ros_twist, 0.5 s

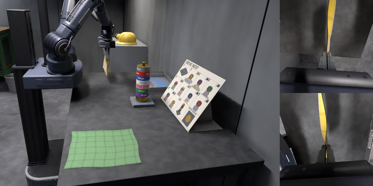R 354 127 202, 0 1 -100, 100 0 0, 3. L 353 314 202, 0 1 -100, -100 0 0, 2. Base. Camera 224 -1442 552, 22 90 -37, 97 -22 5

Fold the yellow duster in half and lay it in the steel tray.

right_twist: {linear: {x: 0.003, y: 0.000, z: -0.001}, angular: {x: 0.00, y: 0.01, z: 0.00}}
right_gripper: {position: 0.000}
left_twist: {linear: {x: 0.003, y: 0.000, z: -0.001}, angular: {x: 0.00, y: 0.00, z: 0.00}}
left_gripper: {position: 0.000}
cmd_vel: {linear: {x: 0.167, y: -0.003}, angular: {z: 0.001}}
